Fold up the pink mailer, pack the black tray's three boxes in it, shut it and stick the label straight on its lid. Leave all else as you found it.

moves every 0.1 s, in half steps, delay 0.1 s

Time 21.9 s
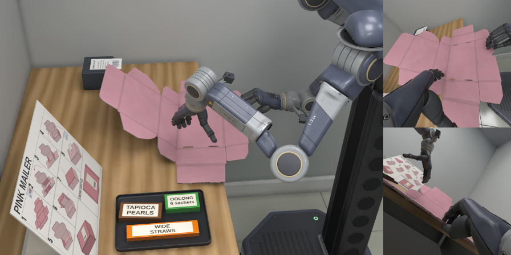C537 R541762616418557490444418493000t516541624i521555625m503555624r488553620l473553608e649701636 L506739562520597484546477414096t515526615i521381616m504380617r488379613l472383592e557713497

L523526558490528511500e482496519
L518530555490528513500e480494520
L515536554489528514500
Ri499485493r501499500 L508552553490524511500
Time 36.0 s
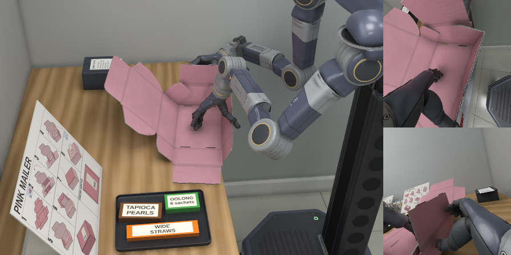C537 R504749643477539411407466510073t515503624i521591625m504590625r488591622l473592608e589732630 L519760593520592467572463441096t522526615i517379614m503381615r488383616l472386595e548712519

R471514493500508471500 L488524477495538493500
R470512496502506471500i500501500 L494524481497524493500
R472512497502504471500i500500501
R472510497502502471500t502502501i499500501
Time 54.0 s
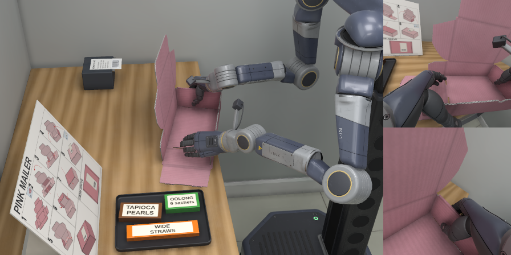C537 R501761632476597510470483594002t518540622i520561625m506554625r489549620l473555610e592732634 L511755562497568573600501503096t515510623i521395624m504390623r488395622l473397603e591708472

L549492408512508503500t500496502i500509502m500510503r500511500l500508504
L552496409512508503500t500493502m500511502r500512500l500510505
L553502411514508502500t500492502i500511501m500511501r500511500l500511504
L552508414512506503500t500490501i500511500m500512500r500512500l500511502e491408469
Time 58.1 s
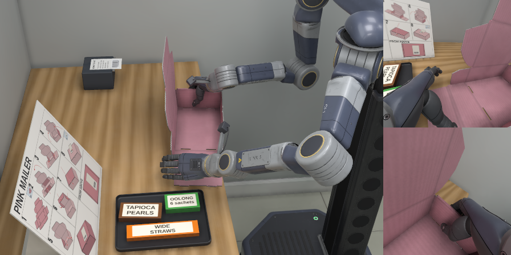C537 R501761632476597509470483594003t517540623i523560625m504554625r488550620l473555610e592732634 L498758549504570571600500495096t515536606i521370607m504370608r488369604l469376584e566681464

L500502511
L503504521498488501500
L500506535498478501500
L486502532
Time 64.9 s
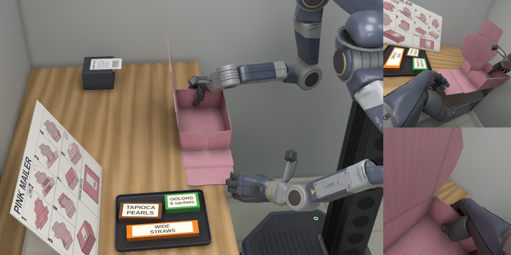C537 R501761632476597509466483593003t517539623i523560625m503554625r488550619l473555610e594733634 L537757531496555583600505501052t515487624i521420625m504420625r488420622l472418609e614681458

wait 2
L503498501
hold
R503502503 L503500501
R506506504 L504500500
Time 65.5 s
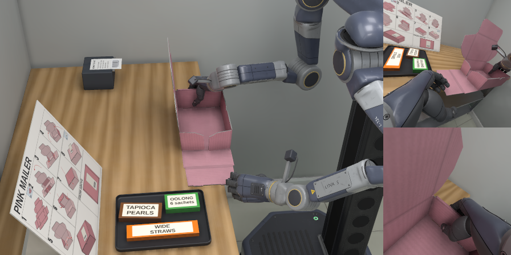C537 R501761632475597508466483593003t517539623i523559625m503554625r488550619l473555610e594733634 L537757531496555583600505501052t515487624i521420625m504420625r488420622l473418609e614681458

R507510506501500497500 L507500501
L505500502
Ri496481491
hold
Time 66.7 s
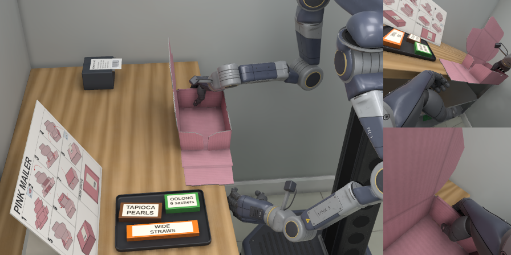C537 R501761633476597508466483592002t517539623i518559624m503554625r488550619l473555610e594733634 L538772536498541591600507499048t515487624i521420625m504426625r488420622l473418609e611700466

L481432517489520516500
L480422504486524522500m500490500
L481424506485526526500m500496500e477454473
L489436514485528526500i499499500m500501500
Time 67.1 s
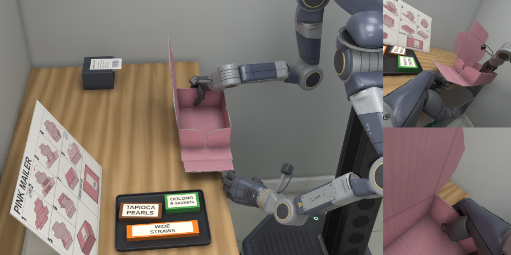C537 R501761633476597508466483592002t517539623i518559624m503554625r488550619l473555610e594732634 L535759537505550587596520483052t515487624i521421625m503418625r487420622l473418609e607690460

L489442520485526526500
L485448526487524525500
L482452530487524525500
L482456534488524527500i501499500
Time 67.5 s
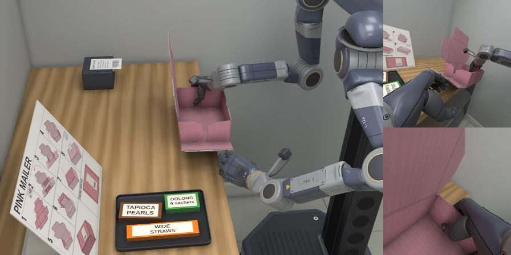C537 R501761633476597508466484593002t517540622i518560624m503554625r488550619l473555610e595732634 L531747542511562578584537459051t515487624i520421625m504420625r487420622l473418609e600684457

L482460539491522528500
L482464543491520528500
L480466548491520530500
L479470555490520531500i500498500
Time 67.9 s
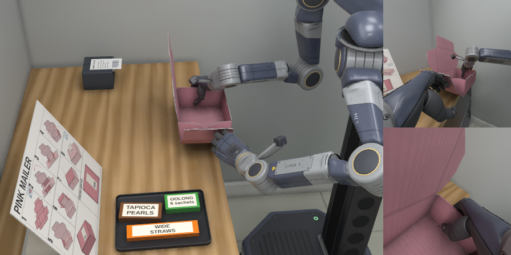C537 R501761633476597508466484593002t517540622i518559624m503554625r488550619l473555610e595732634 L527740550509568572568549446051t515487624i521421625m504420625r487420622l473418609e591682457

L478474560490518531500
L475480563491516530500
L474488566492514532500
L474498566493514534500
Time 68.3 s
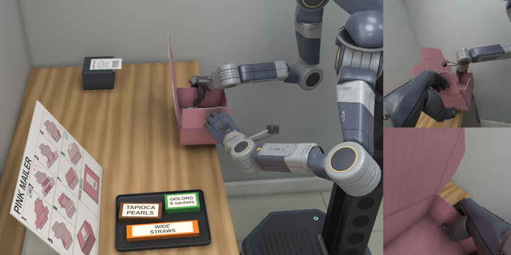C537 R501761633476597508466483592002t517540622i518559624m503554625r488550619l473555610e595732634 L522736563501575566547558434051t515487624i521421625m504420625r487420622l473418609e579685460

L476508565493514534500
L479522557490514533500i500497501
L482534547485512531500
L484538533478510525500
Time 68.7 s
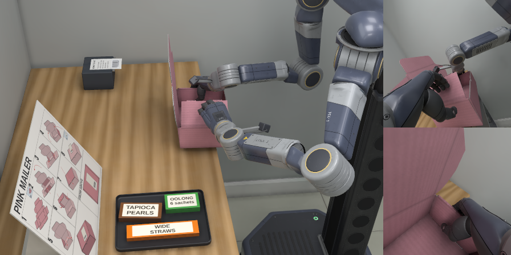C537 R501761633476597509466483592002t517539623i518559624m503554625r488550619l473555610e595732634 L516740575489579561524562425052t515487624i521420626m504420625r487420622l473418609e569691467

Rt493522490i502482492r501496498 L489534520473508518500
L492522508481504513500
hold
Rt493523489i499483492r500497498 Li500502499
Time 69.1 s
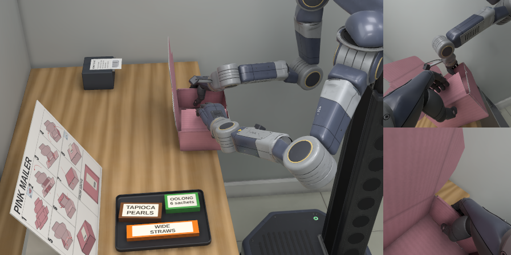C537 R502761633476597508466483593002t517539623i521559624m504553625r489550619l473555610e595732634 L514745577483584551515554417054t515487624i521416626m504420625r487420622l473418609e562689469

Li500503499
Li500504499
L499502503497500499500i500505500
L497506503488502503500i500505500
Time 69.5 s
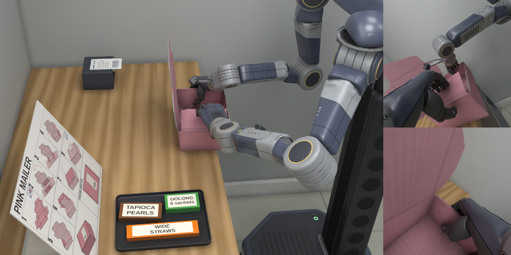C537 R502761633476597508466483593002t517539623i520559624m504554625r489550618l473555610e594732634 L514746577483585550515552416053t515487624i521418625m504420625r487420622l473418609e562688469

L493512505482506508500i500505500
L490514507478506510500
L489516505475506509500t500496500i499505500m500503500r500503500l500503500
L492520508474504509500i499502500m500501500
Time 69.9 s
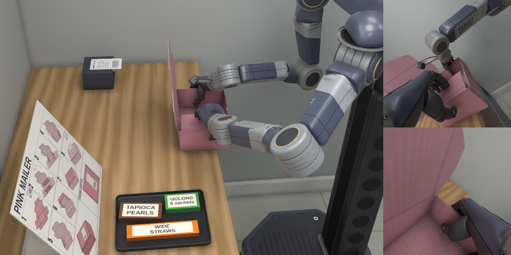C537 R502761633476597508466483593002t517539623i520559624m504554625r489550618l473555610e594732634 L512749578479591536508538408049t515485624i521420625m504421625r488421622l473420609e551678472

L491526509470500511500t501488499i499506500m501503500r500505500l500505500
L492530506472498515500t500491499r500504500
L492532501477498517500t500495500m500503500r500505500l500504500
L493530499482498514500t500496500i500505500m500503500r500505500l500504500
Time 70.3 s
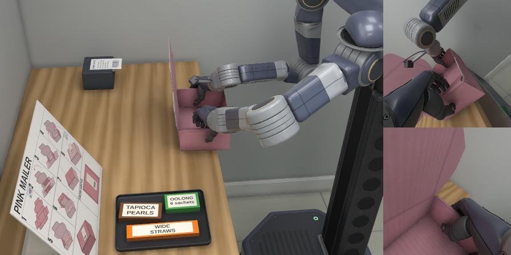C537 R502761633476597508466483593002t517539623i520559624m504554625r489550618l473555610e594732634 L509756577469593518505520402038t515477624i521424625m504424625r488427622l473425609e539667482

L494526496486498508500m500503500l500504500
L496520495491498504500t500496500i500505500m500503500r500503500l500504500
Rt492523489r500498499 L497514497495500502500t500496499i500505499m500503499r500503500l500503500
L497518499492500501500t500495499i500506499m500504500r500503500l500503500
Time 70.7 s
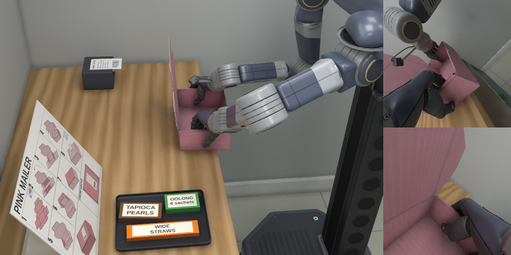C537 R502761633476597508466484593002t517539623i520559624m504554625r489550618l473555610e594732634 L508759576466593512505515401031t516473624i521427625m504428625r488431622l473429609e536665486

L498522501490500502500t500494499i500506499r500503500
L499514503494502501500t500495499i500505500m500503500l500502500
Lt500493498i500505499m500503499r500502499l500502500
Lt501491498i500506499m500503499r500502499l500503500
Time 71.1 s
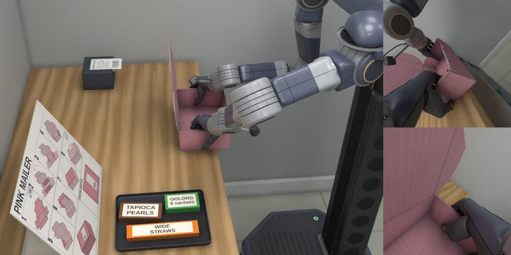C537 R502761633476597508466483593002t517539623i520559624m504554625r488550618l473555610e594732634 L508762576465593508505510401023t515470623i521432625m504432625r488433621l473432609e533663490

Lt501491498m500503500
Lt501490498i500506499m500503500
L503500503503500501500t501489497i500507499l500501500
L504500498513500501500t502487496i500507499m500504499l500502500
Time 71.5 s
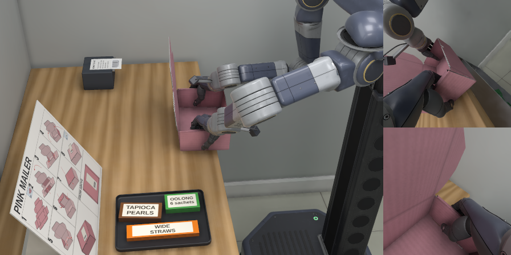C537 R501761633476597508466483593002t517539623i520559624m504554625r488550618l473555610e594732634 L508762576465593509505511401021t515469623i521433625m504433625r487434621l473434609e534664489

L504498494526500499500t502485496i500508498
L501496493529500500500t502484496i500508498m500504499r500501500
L499494492528500503500t502484495i500510497m500506498r500502500l500502500
L498492495525500502500t502484495l500503499e601602466
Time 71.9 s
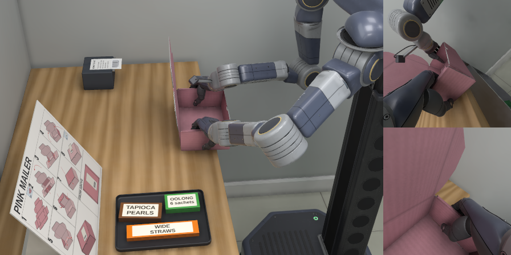C537 R501761633476597508466483593002t517539623i520559624m503554625r488550619l473555610e595732634 L508761575465589529504533406014t515465623i521437624m504435625r487434621l473433610e552685475

L498490496522498501500t503484494i499510497m500506498r500504499l500505499e588584485
L499492498516498502500t503483494i499508498e552546494
Lt503481493r500504499l499505499e523520498
Lt503478492
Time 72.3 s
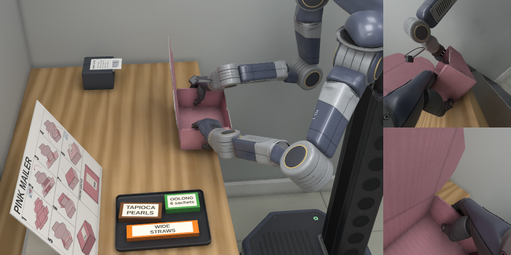C537 R501761633476597508466484593002t517539623i520559624m504554625r488550619l473555610e594733634 L508761575465587535504539408014t515467623i520439624m504437624r487436621l473432609e562695473

Lt504477491l499505499
Lt504476491i500507498m500504499
hold
Lt504474489i500508497r501504499
hold
Lt505473488i500509497m500505498r501505499
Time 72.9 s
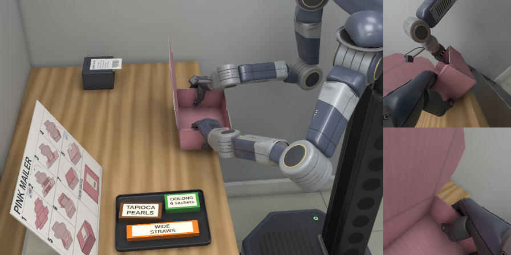C537 R501761633476597508466484593002t517539623i520559624m504554625r488550619l473555610e594733634 L508761575465587535504539408013t515466623i521439624m504438625r488436621l473432609e562695473

L502490499t505472487
L502488499
L500490500
hold
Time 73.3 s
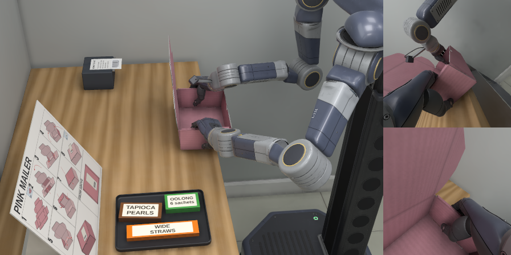C537 R501761633476597508466484593002t517539623i520559624m504554625r488550619l473555610e594733634 L508760575464587534504538408012t515466623i521440624m504438624r488436622l473432609e561693473

L502492499
Lt505471487i499509497m501505497r500506498
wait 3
Lt502485495i500504499m500502499r500503499l499503500
Lt499500500i501500500m499500500r501500500l500500501
L501496502500498500500t500500499i500499500m499500500r500499500l500499500
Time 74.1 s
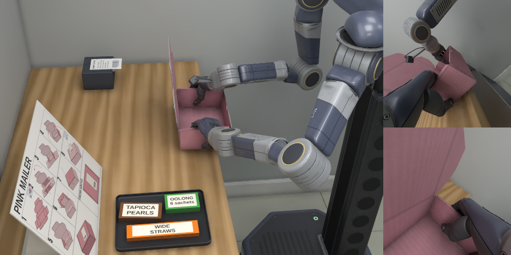C537 R501761633476597508466484593002t517539623i520559624m504554625r488550619l473555610e594733634 L508760575464587535504538408014t515468623i521439624m504438624r488436622l473431610e561693473

L502500504488498499500t500499500i499500500m500501500r500501500l500501500
L501504506480500500500i499501500m501501500r500501500l500500499
L500508511476500500500t500500501i500497501m500499501l499501500
L500508511475500498500t500495499i500499500m499500500r500501499
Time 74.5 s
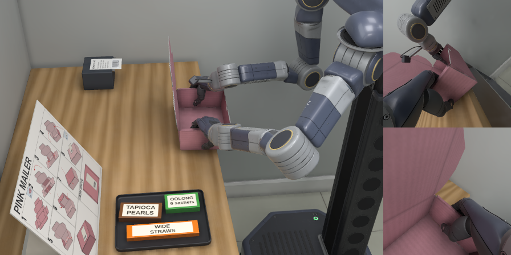C537 R501761633476597508466483593002t517539623i520559624m503554625r488550619l473555610e594733634 L508761575465591522505525403017t515469624i521438624m505437625r488436622l473431609e545678478

L500506509473500499500t501492498i500501500r500501499l499500500
L500506509480500500500t501493498l500501500
L499502507492500501500
R503508501 Lt501495499r500499500
